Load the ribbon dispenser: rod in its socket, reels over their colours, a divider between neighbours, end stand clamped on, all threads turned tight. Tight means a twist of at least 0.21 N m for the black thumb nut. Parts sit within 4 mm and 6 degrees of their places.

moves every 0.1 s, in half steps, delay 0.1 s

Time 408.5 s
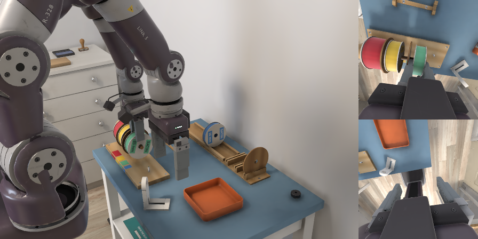C526 R491613424499600499548500412094e456502396 L462642515501600500548500413028e436523496

hold
hold
hold
hold
hold
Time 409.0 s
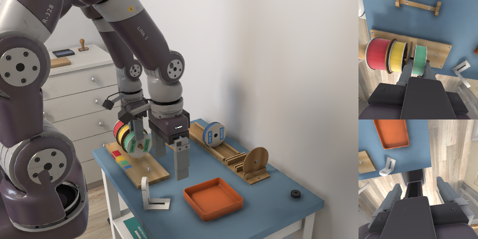C526 R491613424499600499548500412094e456502396 L461642517501600500548500412032e435523497

L508482504
L519466508
L539450512502500499500
L556446508503500497500
L576466492505500493500
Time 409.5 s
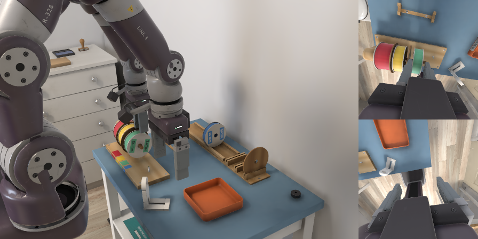C526 R491613424500600499548500412094e456502396 L468633519502600501548500413032e435519494

L591492472505500491500
L597506461505500488500
L598508458507500486500
L598508458507500486500
L599508460506500485497
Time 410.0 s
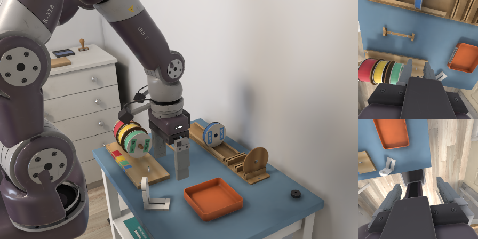C526 R491613424500600499548500412094e456502396 L491633511510599506549501413032e443523489

L599508460506500485500
L599510460506500485500
L599508460507502486500
L599508460507502486500
L599508460506500485500
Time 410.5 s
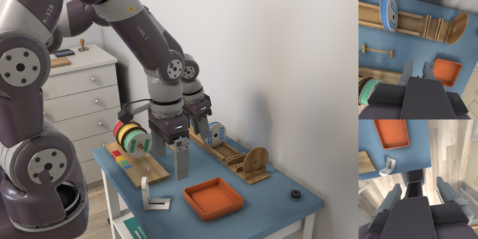C526 R491613424500600499548500412094e456502396 L517636502520597512548501412029e454532482

L599510460506500485500
L597508461507500484500
L593508462507500486500
L578506466505500488500
L559504474504502489500
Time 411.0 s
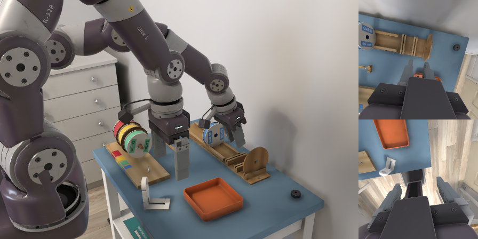C526 R491613423500600499548500412094e456502395 L542638492530594518549501413029e465546474

L533502486
L510500497502500496500
hold
hold
hold
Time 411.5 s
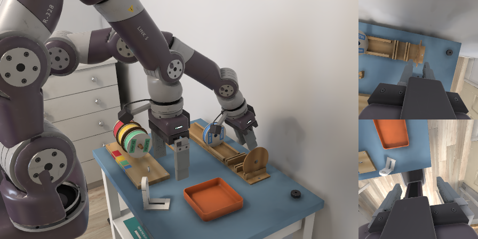C526 R491613423499600499548500412094e456502395 L548638489534592519549501413029e468553472

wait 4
L498498501
hold
hold
hold
L503510503
L509524505500500500496
L514538507
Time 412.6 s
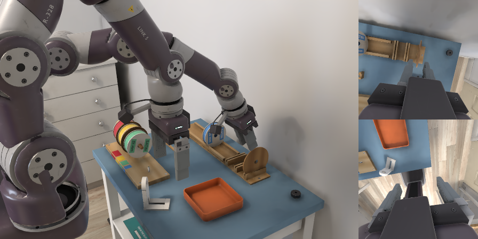C526 R491613423499600500548500412094e456502395 L549639490534592519549500413029e468554472

L515540509
L512536508
L509528508
L504516505
hold
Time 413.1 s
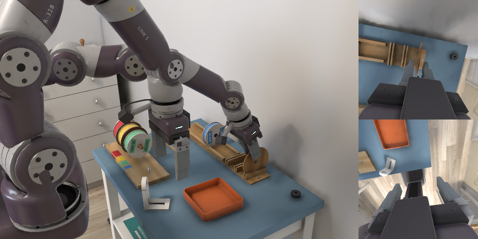C526 R492613423499600500548500412094e456502395 L552649492533592519549501413025e471566473

hold
L497498500500500500475
hold
hold
hold
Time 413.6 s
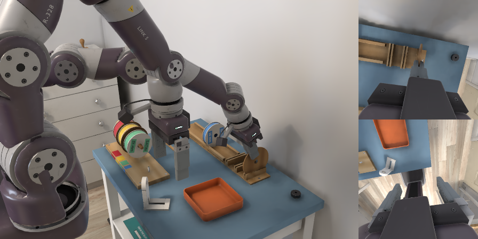C526 R491613423499600500548500412094e456502395 L553650492533592519549501413003e471567473

hold
hold
L493482498
L484464493
L463448481497502505500
L440448472493500511500
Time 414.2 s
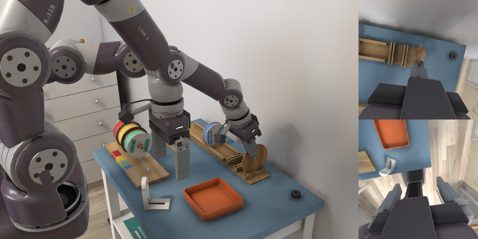C526 R492613424499600499548500412094e456502395 L551645491534592519549500413003e470562473

L416456471490500516500
L403470479490500519500
L396486503490500519500
L398496527493500516500
L399500542495500512500
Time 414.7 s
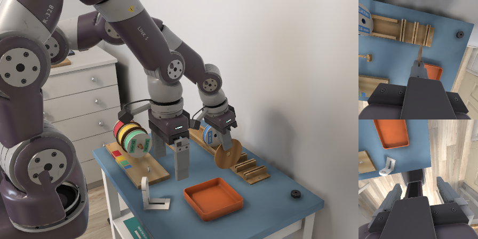C526 R491613423499600500548500412094e456502396 L529638487522597512548500412003e462541473

L400502546496500511500
L400502546496500511500
L402502545493500511500
L402502545493500511500
L401502543496500511500
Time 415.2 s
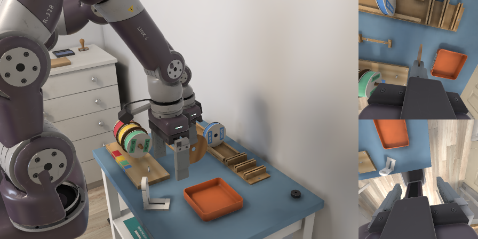C526 R491613423499600500548500412094e456502396 L504639499514599507548499412003e453531481

L396504534496500511500
L395506524495500512500
L397506510495500512500
L402508501496500511500
L422506494496500508500
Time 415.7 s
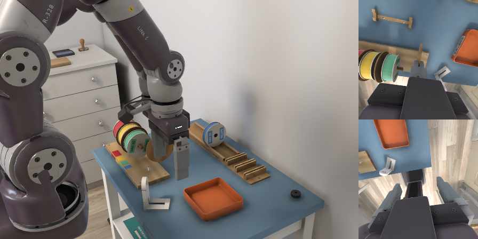C526 R491613424499600499548500412094e456502396 L478640505505600502548499412003e443524487

L445504493496500508500
L469502494
hold
L497498500
hold
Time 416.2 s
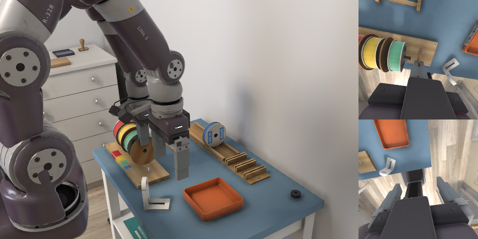C526 R491613424499600499548500412094e456502396 L468642504501600500548500412003e439523489

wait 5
L499500498
hold
hold
L499498498
hold
L497498500
L493498511
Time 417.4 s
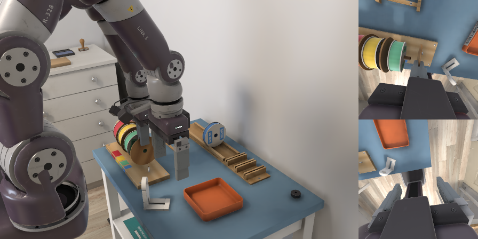C526 R491613424499600499548500412094e456502396 L468642504501600500548500412003e439523489

L487500521
L486500524
L488498520
L487498519
L485498520
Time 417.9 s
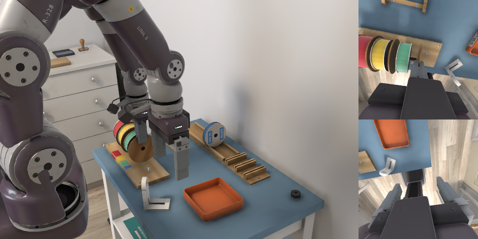C526 R491613424499600499548500412094e456502396 L466642508501600500548500412003e438523492

L485498523
L487498521502498499510
L491498515
hold
hold
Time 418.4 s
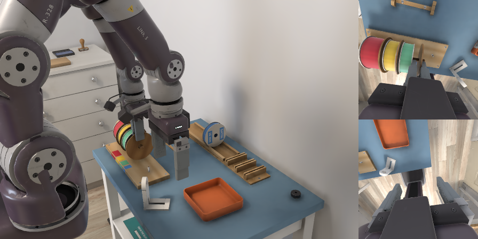C526 R491613424499600499548500412094e456502396 L463642514501600500549500413013e436523495

hold
hold
hold
L508482504
L522464511500500500503
